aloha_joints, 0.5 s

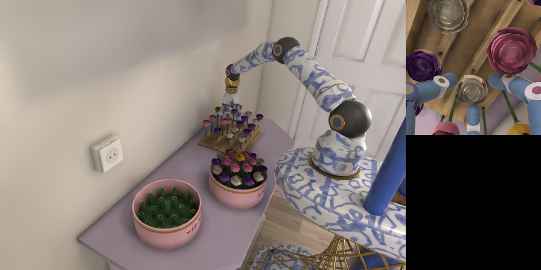R joints 34 61 8 65 -9 55 -27, 580 -293 110, 1 0 -100, 100 4 1, 44, tips 0 -30 146, 26 15 146, -26 15 146. Torso joints 584. Base. Camera 96 815 725, 43 -74 -52, -86 -51 3
[0.593, 1.061, 0.147, 1.131, -0.152, 0.956, -0.477, 0.31, 0.000, -0.030, 0.146, 0.026, 0.015, 0.146, -0.026, 0.015, 0.146, 0.584, 0.000, 0.000, 0.000]

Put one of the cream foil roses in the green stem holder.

[0.591, 1.079, 0.145, 1.130, -0.152, 0.937, -0.476, 0.12, 0.000, -0.022, 0.146, 0.018, 0.010, 0.146, -0.019, 0.010, 0.147, 0.584, 0.000, 0.000, 0.000]
